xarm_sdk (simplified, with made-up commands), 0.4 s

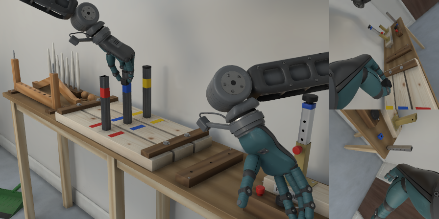R -235 -246 197, -76 -11 -64, 45 -79 -41, 96, tips 15 -12 123, 21 106 124, 4 106 125, -13 107 122. L 288 220 260, 33 -3 -94, 12 99 1, 10, tips 15 -29 124, 15 -64 125, 7 -44 63, -10 -42 56. Base. Camera -816 -216 565, 91 25 -33, 27 -96 1
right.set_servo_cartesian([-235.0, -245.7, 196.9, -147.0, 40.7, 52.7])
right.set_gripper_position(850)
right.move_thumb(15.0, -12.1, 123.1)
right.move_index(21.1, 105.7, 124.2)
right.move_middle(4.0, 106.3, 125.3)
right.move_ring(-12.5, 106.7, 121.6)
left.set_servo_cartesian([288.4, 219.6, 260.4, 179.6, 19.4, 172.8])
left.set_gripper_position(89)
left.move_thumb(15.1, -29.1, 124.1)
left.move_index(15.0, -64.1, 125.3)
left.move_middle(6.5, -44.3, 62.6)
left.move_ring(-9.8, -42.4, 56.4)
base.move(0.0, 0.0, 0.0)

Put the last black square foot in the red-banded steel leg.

right.set_servo_cartesian([-234.8, -245.7, 196.9, -147.0, 40.7, 52.7])
right.move_thumb(14.9, -12.0, 123.1)
right.move_index(21.1, 105.6, 124.2)
left.set_servo_cartesian([339.1, 286.6, 280.6, 180.2, 19.2, 160.9])
left.set_gripper_position(0)
left.move_thumb(17.1, -49.6, 117.5)
left.move_index(18.0, -44.1, 118.4)
left.move_middle(6.5, -44.3, 62.5)
left.move_ring(-9.8, -41.6, 56.9)
